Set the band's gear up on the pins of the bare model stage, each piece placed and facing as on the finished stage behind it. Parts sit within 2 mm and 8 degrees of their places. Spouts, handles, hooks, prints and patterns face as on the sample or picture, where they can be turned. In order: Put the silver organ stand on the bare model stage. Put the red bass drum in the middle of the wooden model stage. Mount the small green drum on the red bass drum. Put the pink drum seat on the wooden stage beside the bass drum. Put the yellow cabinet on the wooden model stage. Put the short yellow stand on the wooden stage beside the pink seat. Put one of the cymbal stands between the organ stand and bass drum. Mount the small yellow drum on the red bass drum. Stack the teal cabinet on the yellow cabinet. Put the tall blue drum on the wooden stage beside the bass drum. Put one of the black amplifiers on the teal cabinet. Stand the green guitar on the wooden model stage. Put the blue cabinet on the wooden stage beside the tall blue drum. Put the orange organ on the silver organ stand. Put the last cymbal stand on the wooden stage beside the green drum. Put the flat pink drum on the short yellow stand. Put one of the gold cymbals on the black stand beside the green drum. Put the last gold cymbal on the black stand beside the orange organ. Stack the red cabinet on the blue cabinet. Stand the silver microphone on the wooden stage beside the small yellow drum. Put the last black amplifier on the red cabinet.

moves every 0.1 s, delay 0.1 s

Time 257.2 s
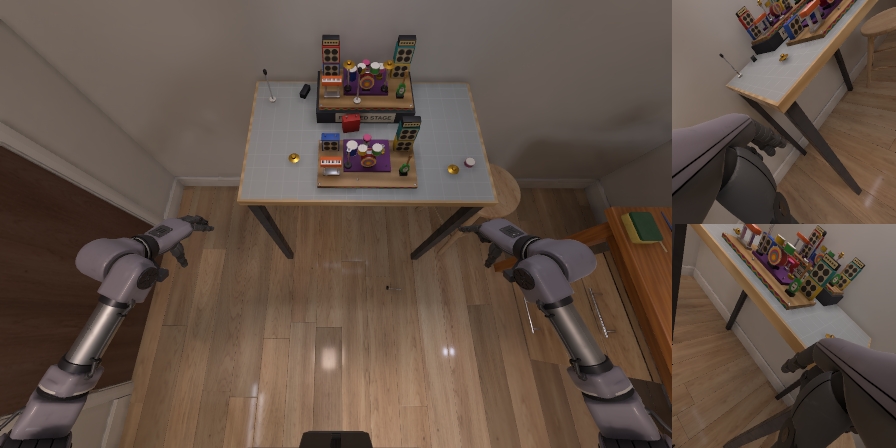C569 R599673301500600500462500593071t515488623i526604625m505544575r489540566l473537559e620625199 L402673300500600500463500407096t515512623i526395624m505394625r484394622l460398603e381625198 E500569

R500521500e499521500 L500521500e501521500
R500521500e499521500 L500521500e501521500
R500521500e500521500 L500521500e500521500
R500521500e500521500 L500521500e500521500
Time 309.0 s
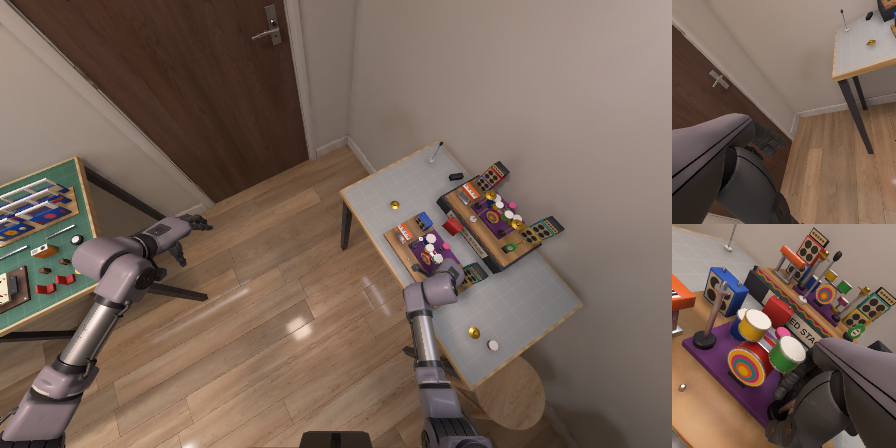C568 R584716289500600500577500564022t515525625i522563626m505563625r488542556l472539551e553651194 L401668302500600500462500408096t515512623i526395624m505394625r484394622l460398603e376621200 E500569

R500498500t500494500i501514499m500509500r500498506l500498505
R500484500t500499500i501511499r500499506l500499505
R500468500t500502500i500501500m500501500r500500505l500500504
R500456500t501499500i500499501m500503500r500500503l500500503
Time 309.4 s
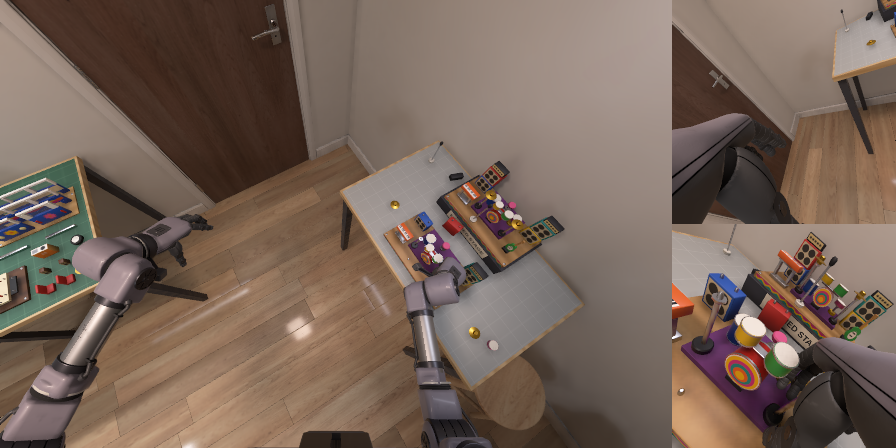C568 R584712289500600500577500564041t515520625i523578625m505573625r489540563l473538557e553651194 L401668302500600500462500408096t515512623i526395624m505394625r484394622l460398603e376621200 E500569

R500450500t500496500i500500501m500504500r500500502
R500450500t500496500i500501500m500504500
R501456499
R505467492
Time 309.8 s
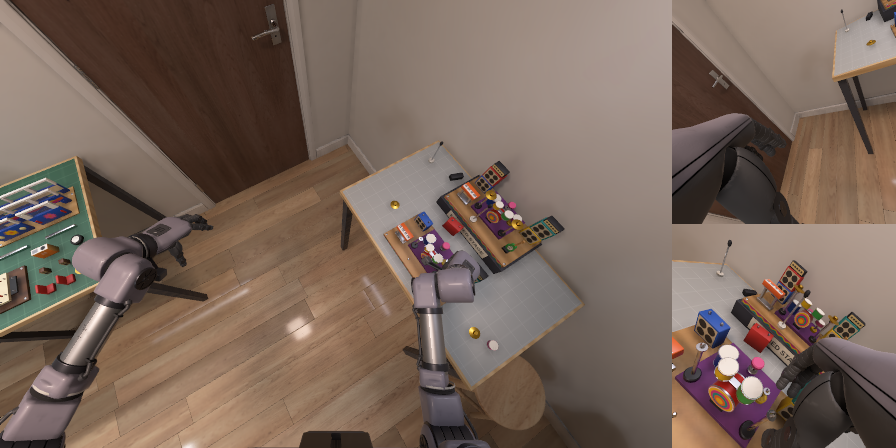C568 R584691289500600500577500564045t515517625i523577626m505577625r489540566l473537559e552651192 L401668302500600500462500408096t515512623i526395624m505394625r484394622l460398603e376621200 E500569

R512482483
R521497471
R528506463
R530514458
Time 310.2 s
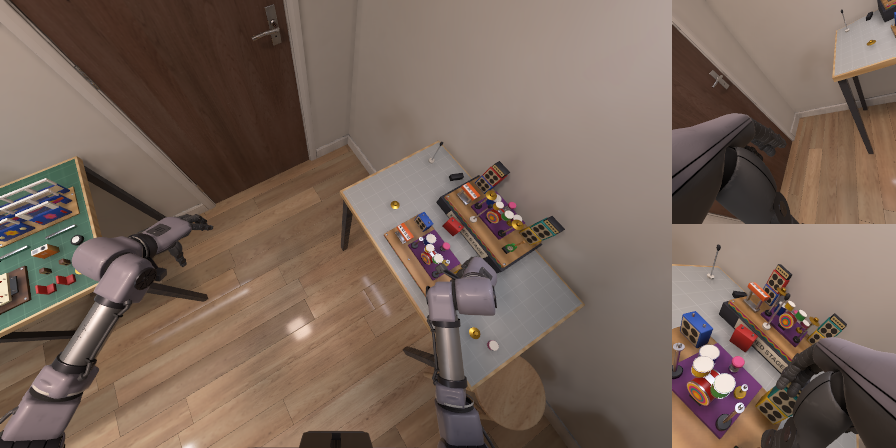C568 R591685280500600500577500564046t515516625i523577625m505577625r489540566l473537559e558650186 L401668302500600500461500408096t515512623i526395624m505394625r484394622l460398603e376621200 E500569

R530517458
R529519459
R530519459
R529519459
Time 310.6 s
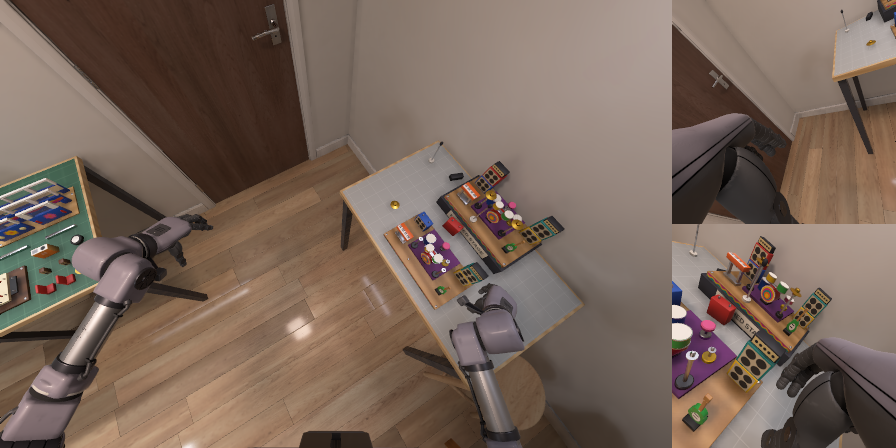C568 R603693262500600500577500564046t515516625i523577625m505577625r489540566l473537559e580638166 L401668302500600500461500408096t515512623i526395624m505394625r484394622l460398603e376621200 E500569

R529519459
R529521459
R528521461
R526525463
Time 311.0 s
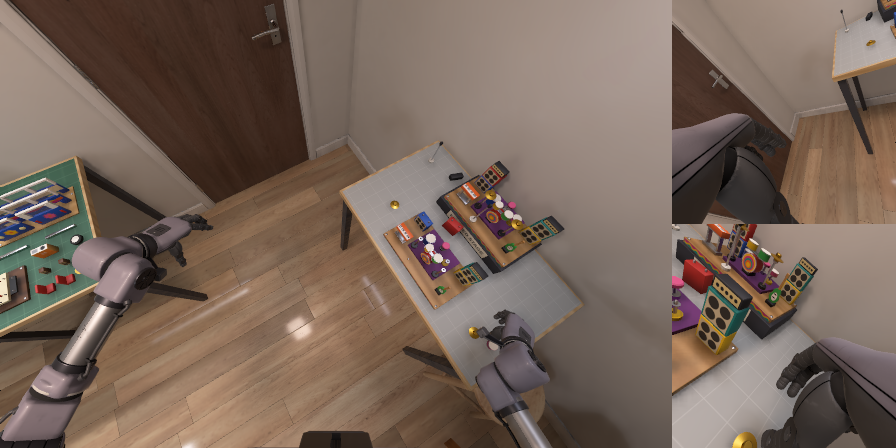C568 R615701245500600500577500564046t515516625i523577625m505577625r489540566l473537559e598620155 L401668302500600500462500408096t515512623i526395624m505394625r484394622l460398603e376621200 E500569

R523527468
R515528478
R507523489
R501514497500501501500
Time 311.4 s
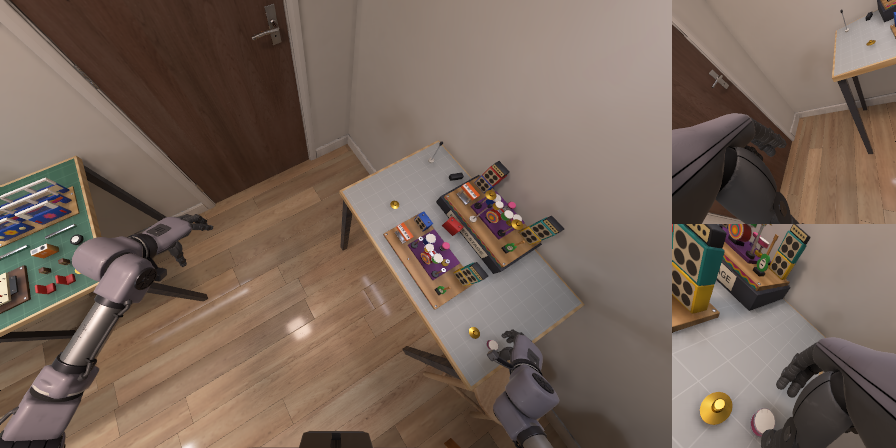C568 R623712233500600500577500564046t515516625i523577625m505577625r489540566l473537559e602614153 L401668302500600500462500408096t515512623i526395624m505394625r484394622l460398603e376621200 E500569

hold
hold
R500500500
R500502500
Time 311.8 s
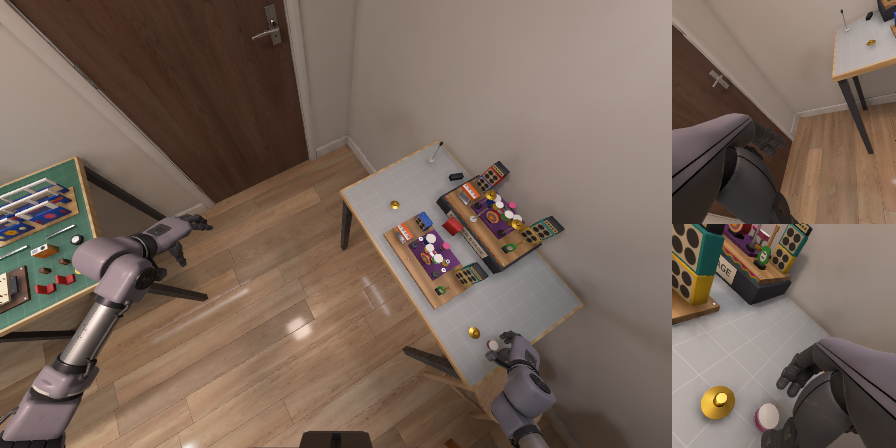C568 R623715232499600500578501563046t515516625i523577625m505577625r489540566l473537559e600616153 L401668302500600500462500408096t515512623i526395624m505394625r484394622l460398603e376621200 E500569

R501509500
R501517500500500499500t500503500i500498500m500498500
R500516500t500506500i500495500m500495500
R500511500t500506500m500495500
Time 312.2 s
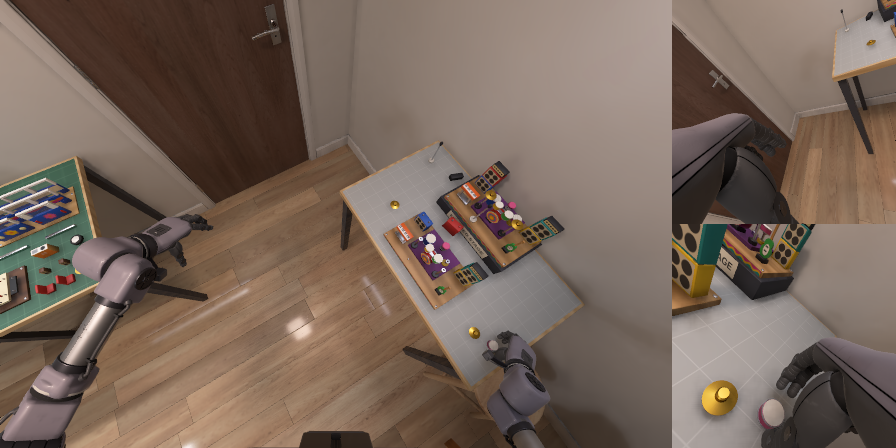C568 R624720232500600500578500563043t515518625i523576625m505576625r489540566l473537559e597619154 L401668302500600500462500408096t515512623i526395624m505394625r484394622l460398603e376621200 E500569

R501506500t500505500i500495500m500495500
R500505500t500505500i500495500m500495500
Rt500504500i500495500m500495500
Rt500505500i500495500m500495500
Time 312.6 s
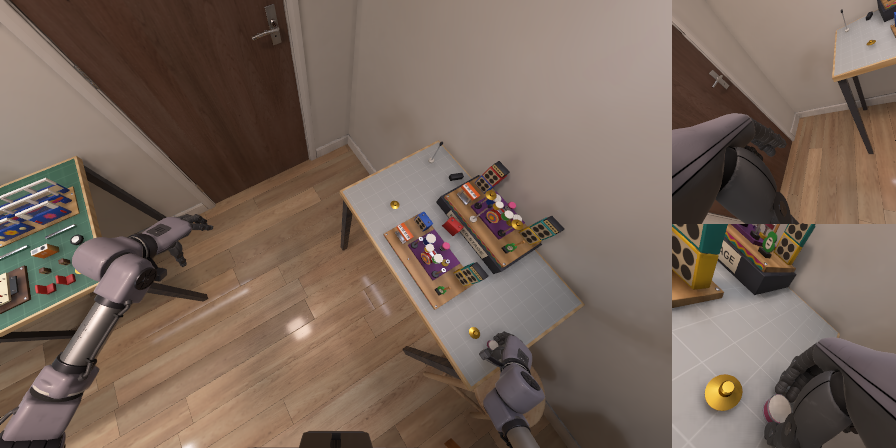C568 R624722232500600500578500563029t515525625i522569625m505569625r489540566l473537559e594622155 L401668302500600500462500408096t515512623i526395624m505394625r484394622l460398603e376621200 E500569

Rt500505500i500495500m500495500
Rt500501500i500499500m500495500
Rt501504499i500498499m500499499
Rt501509498i500496499m500498499r500500498l500500499
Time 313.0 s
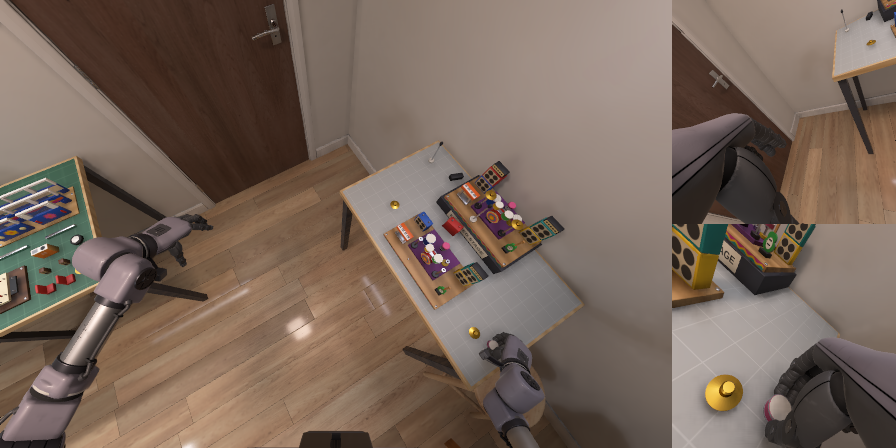C568 R624722232500600500578500563025t515525625i522567626m505565626r489540566l473537559e594622155 L401668302500600500462500408096t515512623i526395624m505394625r484394622l460398603e376621200 E500569

Rt501514497i500494499m500496498r500500497l500500497
Rt501513497m500495498r500500497
R499499501500499500500t501513497i499493498m500494498r500500497l500500498
R495490503500498500500r500500497l500500498
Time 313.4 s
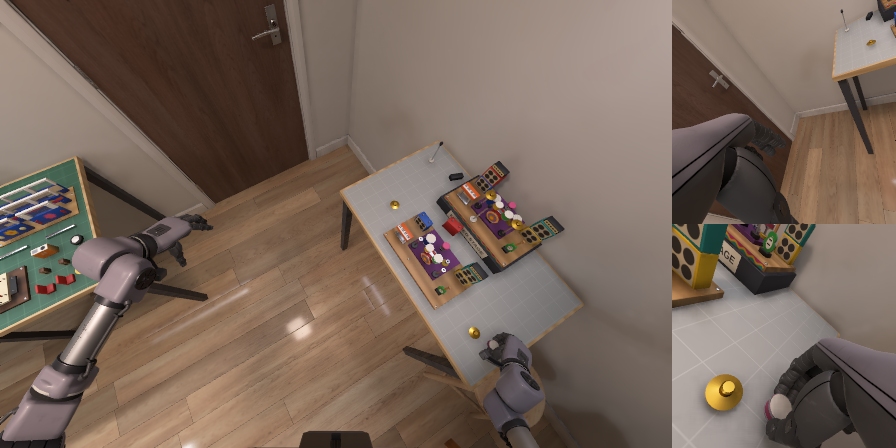C568 R624722232500600500577500563023t515528625i522566626m505565625r489540563l473537556e594622155 L401668302500600500462500408096t515512623i526395624m505394625r484394622l460398603e376621200 E500569

R490480507500496500500r500500497l500500498
R480474515500492500500r500500497l500500498
R471472524500488500500
R466473530500486500500r500501497l500501498
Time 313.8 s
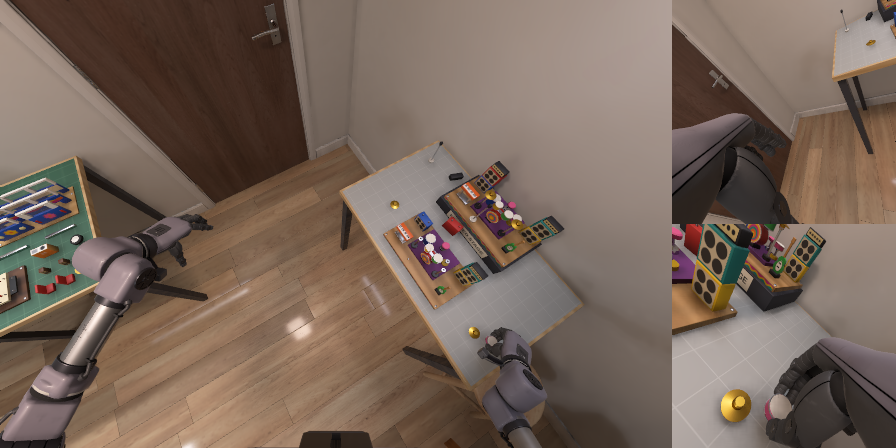C568 R618714237500600500571500570023t514528625i522566625m505565625r489540559l473537554e596619153 L401668302500600500462500408096t515512623i526395624m505394625r484394622l460398603e376621200 E500569

R467477533500485500500
R469478536500484501500
R471479539500484501500r500501499l500501499
R475478542500483500500
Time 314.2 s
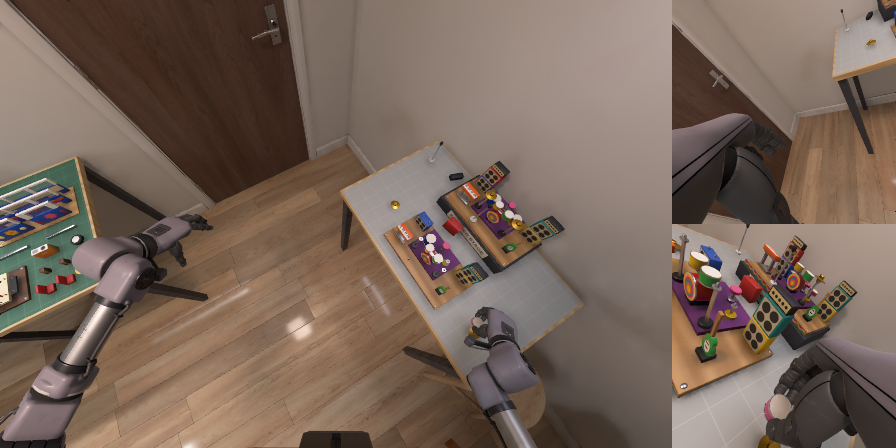C568 R604703252500600500554500584023t514528625i522566625m505565625r488541556l473538552e592624154 L401668302500600500462500408096t515512623i526395624m505394625r484394622l460398603e377621200 E500569

R478478543500483500500
R483478544500483500500r500501500l500501499
R486479546500483500500
R490479548500483500500
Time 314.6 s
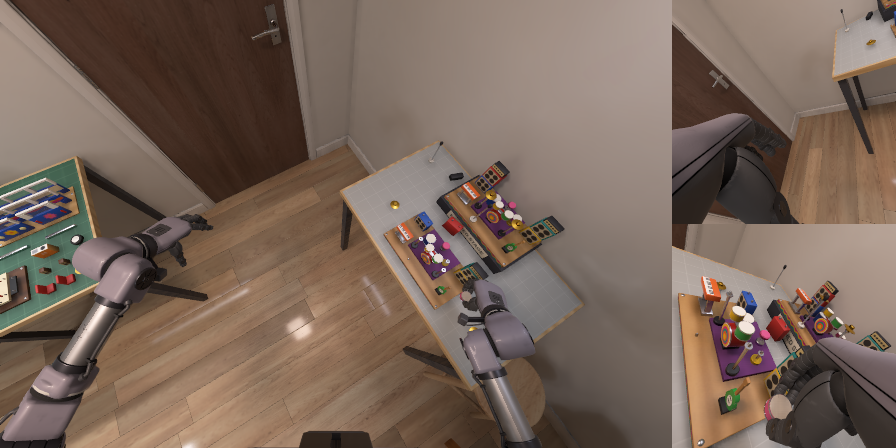C568 R595694270500600500532500595023t514528625i522566625m505565625r488543556l472540551e588633164 L401668302500600500462500408096t515512623i526395624m505394625r484394622l460398603e377621200 E500569

R494481548500484500500
R499486547500485500500
R501493544500486500500
R502504533500490500500
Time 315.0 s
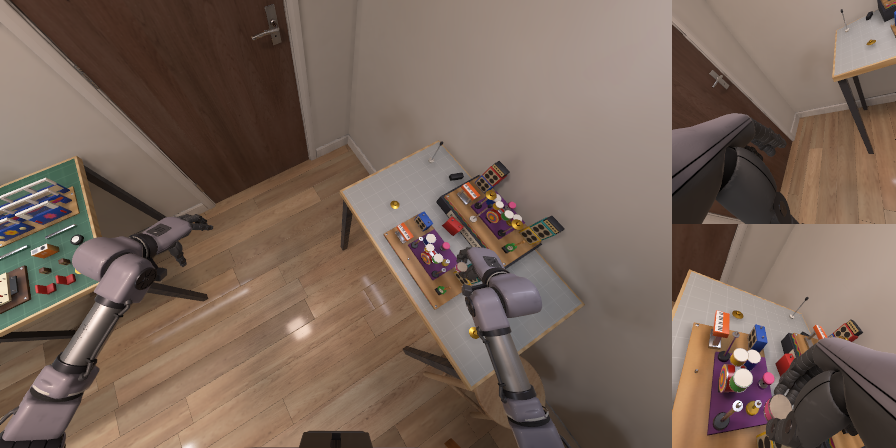C568 R593688291500600500509500600023t514528625i522566625m505565625r488543556l472540551e591640183 L401668302500600500462500408096t515512623i526395624m505394625r484394622l460398603e377621200 E500569

R501515520500494500500
R500530508
R500540502
R500537500
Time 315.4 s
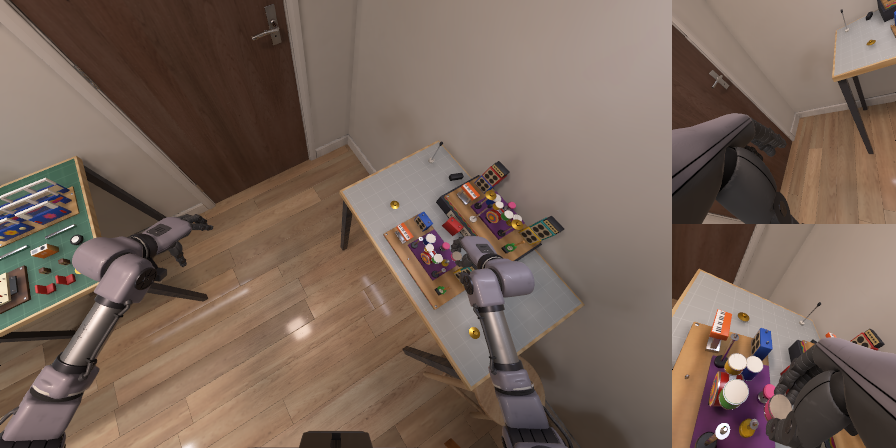C568 R594696298500600499501501600023t514528625i522566625m505565625r488543556l472540551e588644193 L401668302500600500462500408096t515512623i526395624m505394625r484394622l460398603e376621200 E500569

R500528499
R500514500
hold
hold
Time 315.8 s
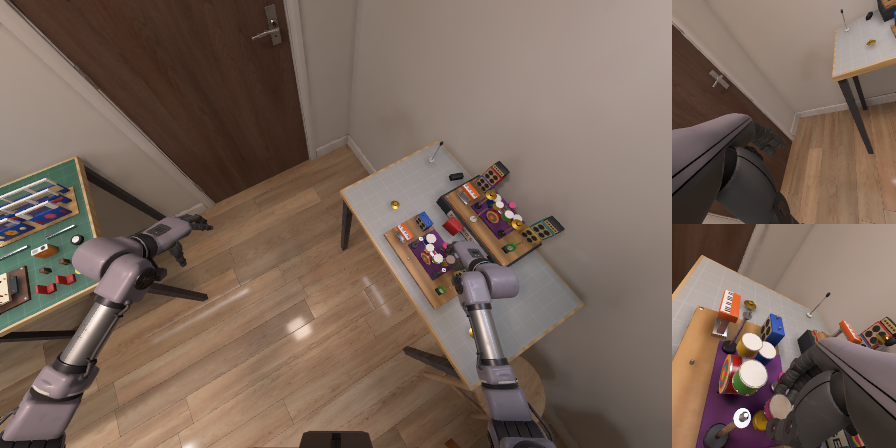C568 R594706298500600500501500600023t514528625i522566625m505565625r488543556l472540551e583646195 L401668302500600500462500408096t515512623i526395624m505394625r484394622l460398603e377621200 E500569

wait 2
R501501499
R501503499
R501504499500499500500
R500504500
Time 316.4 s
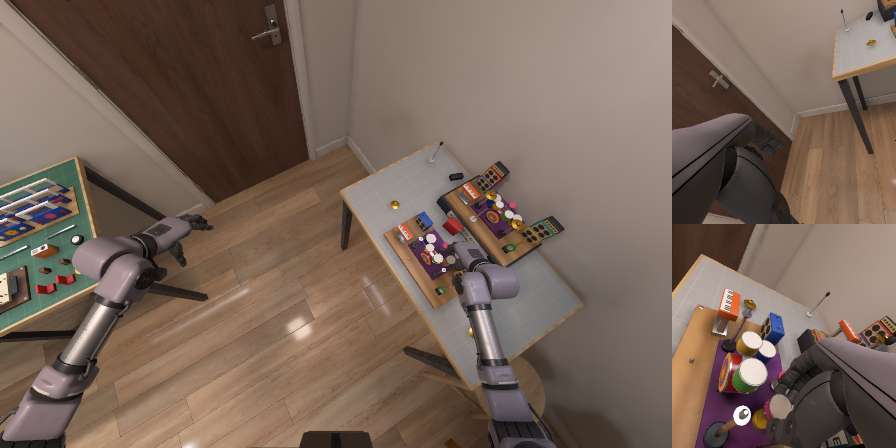C568 R594707298500600500501500600023t514528625i522566625m505565625r488543556l472540551e583646195 L401668302500600500462500408096t515512623i526395624m505394625r484394622l460398603e376621200 E500569

R500504501
R499504501
R500503500
R500503499
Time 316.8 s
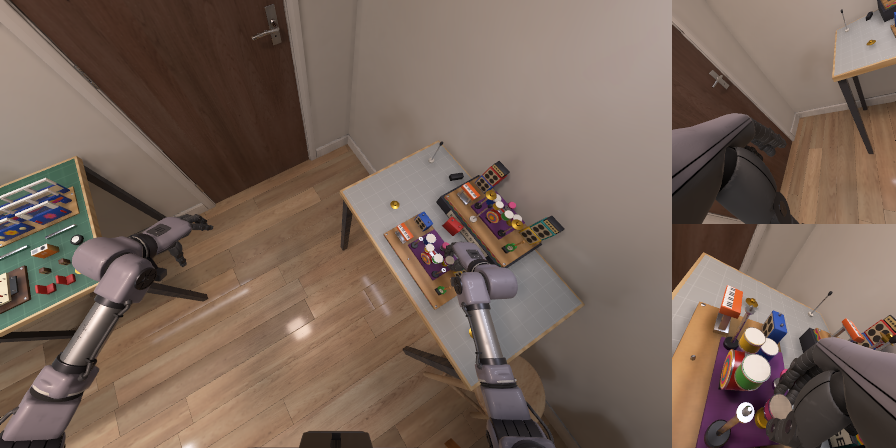C568 R594708298500600500501500600023t514528625i522566625m505565625r488543556l472540551e582646195 L401668302500600500462500408096t515512623i526395624m505394625r484394622l460398603e376621200 E500569

hold
hold
Rt502510498i500495499m500496499
Rt501503500i500498500m500498500
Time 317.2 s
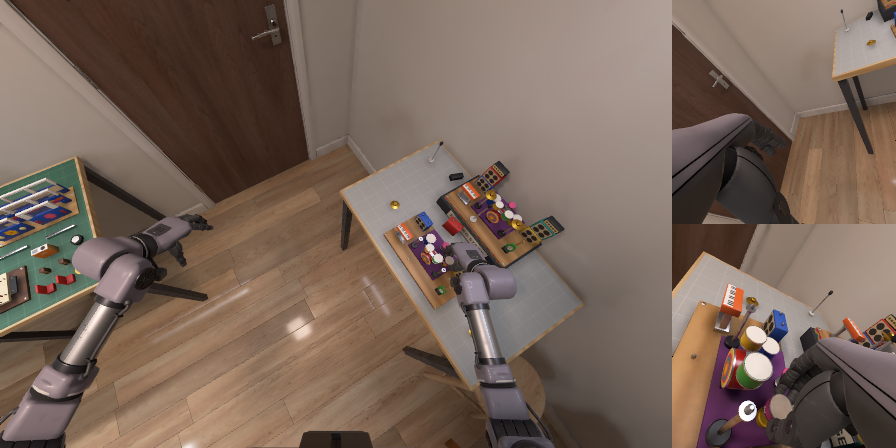C568 R594709298500600500501500600023t514528625i522566625m505565625r488543556l472540551e582646195 L401668302500600500462500408096t515512623i526395624m505394625r484394622l460398603e376621200 E500569

Rt500499500i500501500m500501500
hold
Ri500501500m500501500
Rt500499500i500501500m500501500
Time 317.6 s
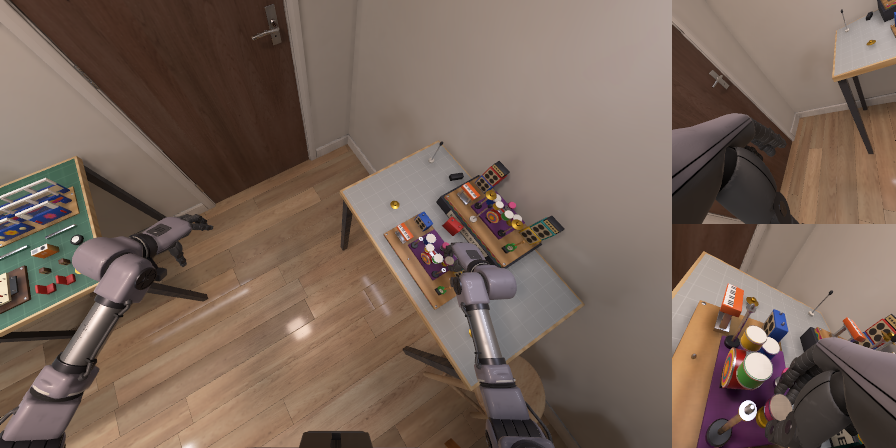C568 R594709298500600500501500600026t515526625i522567625m505566626r488543556l472540551e582646195 L401668302500600500462500408096t515512623i526395624m505394625r484394622l460398603e376621200 E500569

Rt500497500i500503500m500503500
Rt500493500i501506500m500507500r500499503l500499502
Rt500492500i501508500m500509500r500499505l501498505
R500497501r500499505l501498506
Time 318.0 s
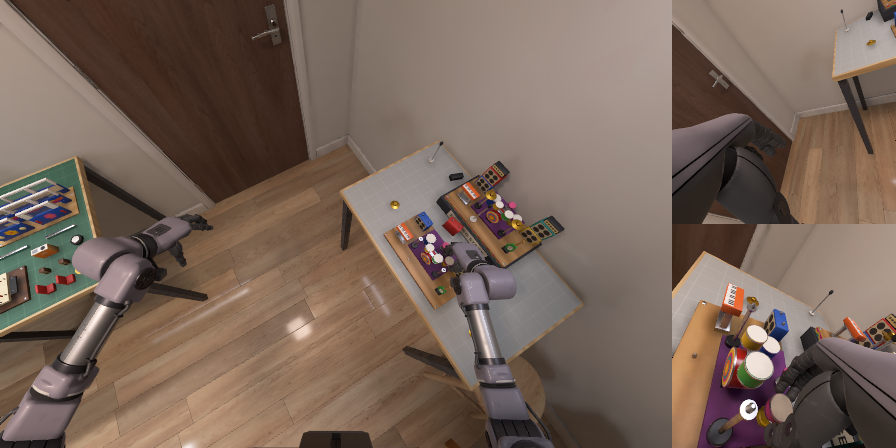C568 R594709298500600500501500600036t514521625i523572626m505572626r488542558l472539552e582646195 L401668302500600500462500408096t515512623i526395624m505394625r484394622l460398603e376621200 E500569

R500482501r500499505l500499505
R501466500t501506500i500497500m500497500r500498506l500500504
R501455500t501507500i499494500m500494500r500499504
R501451498
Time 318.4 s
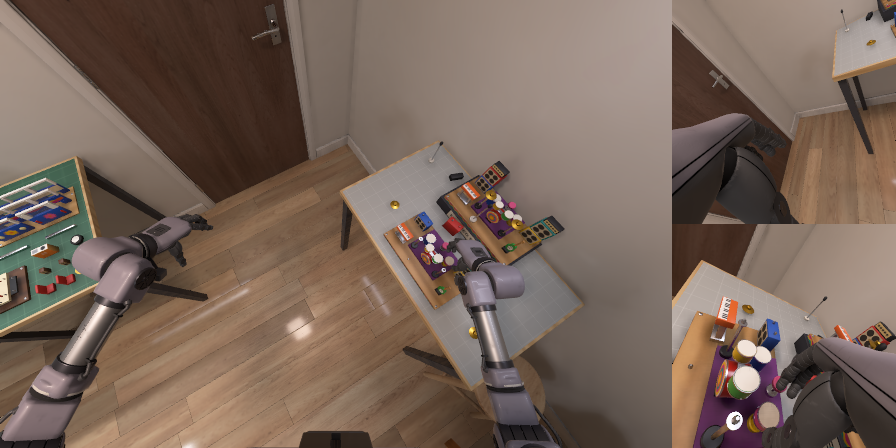C568 R594700298500600500501500600039t515520625i523574626m505574626r489540565l473538559e585645194 L401668302500600500462500408096t515512623i526395624m505394625r484394622l460398603e376621200 E500569

R503459490500501501500t500504499m500498499
R507473479500502501500t500508498i500496499m500497499r500500498l500500499
R512486464500505500500t499500500i500499500m500498500r500499500l500499500
R515495453500508500500t500498500r500500501
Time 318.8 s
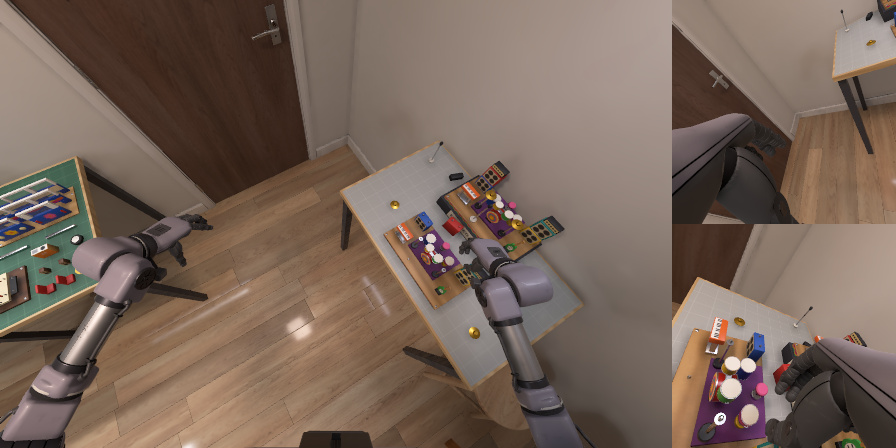C568 R596684292500600500503500600026t515528624i522569625m505569625r489540565l473538559e597638188 L401668302500600500462500408096t515512623i526395624m505394625r484394622l460398603e376621200 E500569

R516502446500512500500r500500501
R517505444500515500500
R517507445500519501500l500501500
R517507447500522501500
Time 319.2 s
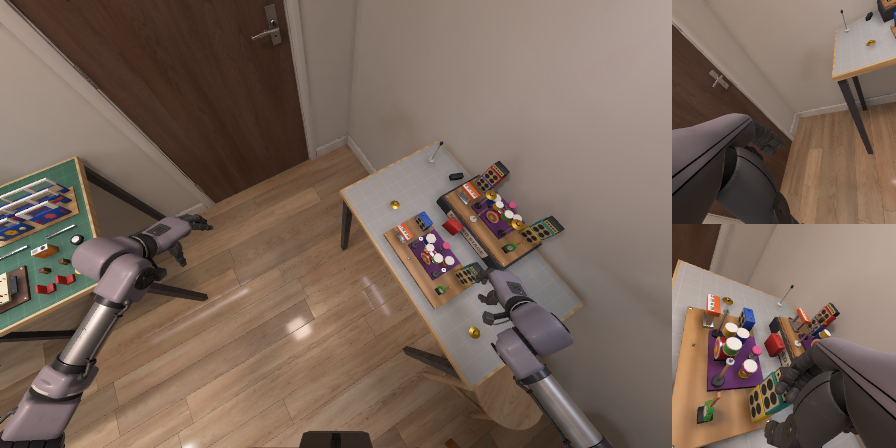C568 R603685269500600500522500598029t515525624i522570626m505569625r489540566l473537560e613616170 L401668302500600500462500408096t515512623i526395624m505394625r484394622l460398603e376621200 E500569

R516510447500525501500
R516514450500527500500
R513520459500524500500
R509527470500518500500
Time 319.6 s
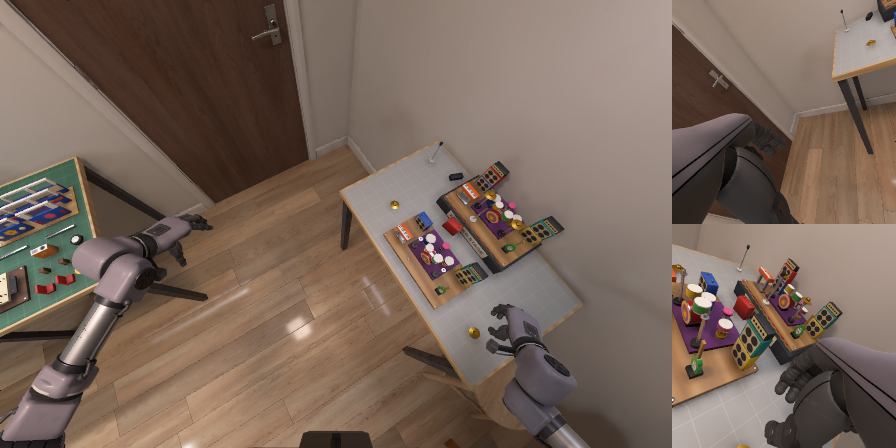C568 R610690247500600500556500583029t515525624i522570626m505569625r489540566l473538559e617601159 L401668302500600500462500408096t515512623i526395624m505394625r484394622l460398603e376621200 E500569

R505538485500510500500
R501547495
R499545500
R499533501
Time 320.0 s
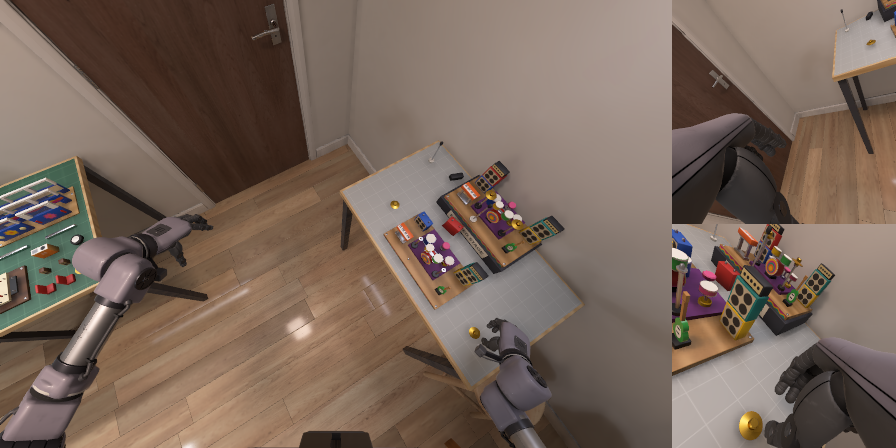C568 R611706241500600501566500576029t515525624i522570626m505569625r489540566l473538560e598615151 L401668302500600500462500408096t515512623i526395624m505394625r484394622l460398603e377621200 E500569

R500517501
R500506500
hold
hold
